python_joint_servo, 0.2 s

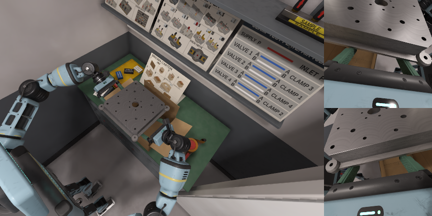R joints 110 37 -77 63 -42 78 124, 575 -147 1287, 2 85 -53, 100 -4 -4, 110. L joints 115 34 -87 67 -36 70 124, 574 100 1286, 3 -85 -52, -100 -5 2, 110. Torso joints 503. Base. Camera 326 -333 2038, 44 25 -87, 65 -76 11
right.servo_j([1.921, 0.643, -1.345, 1.105, -0.730, 1.369, 2.173])
right.gripper.move(0.110)
left.servo_j([2.003, 0.601, -1.512, 1.164, -0.631, 1.216, 2.162])
left.gripper.move(0.110)
torso.move(0.503)
base.move(0.000, 0.000, 0.000)

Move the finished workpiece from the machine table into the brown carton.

right.servo_j([1.922, 0.648, -1.335, 1.112, -0.723, 1.361, 2.161])
left.servo_j([2.007, 0.607, -1.505, 1.176, -0.630, 1.202, 2.155])
torso.move(0.505)
base.move(0.002, 0.000, 0.001)
